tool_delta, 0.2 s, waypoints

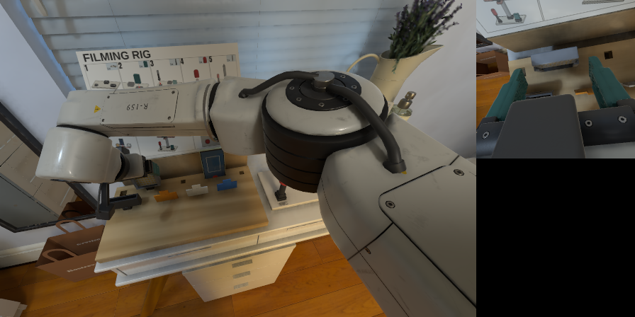R -270 372 325, -13 81 57, 98 0 22, 84. Base. Head 4 44. Camera 1253, 0 70 72, 100 0 0

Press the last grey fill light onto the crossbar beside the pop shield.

R498499519 B500500500 E500500
